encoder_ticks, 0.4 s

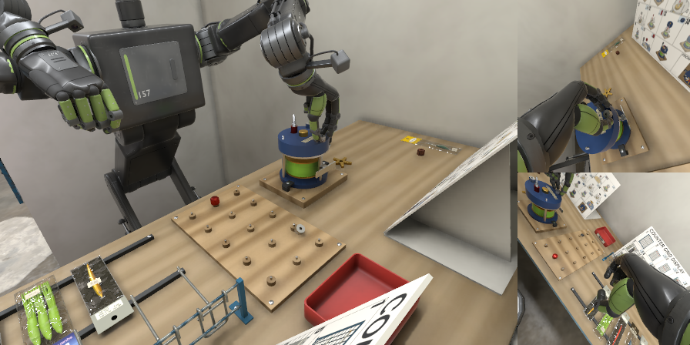R joints 137 75 -111 130 -84 69 -148, 384 -242 233, 0 0 -100, 91 42 0, 13, tips 18 27 106, 18 67 108, 6 43 74, -10 40 66, -22 39 60. L joints 112 11 -118 71 98 -107 144, 540 157 151, 0 0 -100, 7 -100 0, 20, tips 15 -29 125, 24 -65 126, 6 -64 125, -10 -40 66, -22 -39 60. Torso joints 358. Base. Camera 919 -343 408, -67 55 -49, 66 75 -7
3604,2902,785,3522,1087,2834,361,13,18,27,106,18,67,108,6,43,74,-10,40,66,-22,39,60,3325,2176,701,2855,3157,832,3689,20,15,-29,125,24,-65,126,6,-64,125,-10,-40,66,-22,-39,60,358,0,0,2048

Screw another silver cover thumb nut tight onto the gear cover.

3604,2902,785,3524,1087,2833,362,14,18,26,106,17,68,108,6,44,74,-10,40,66,-21,39,59,3294,2138,694,2742,3229,779,3793,20,15,-29,125,25,-64,126,6,-63,125,-10,-40,66,-21,-39,59,358,0,0,2048
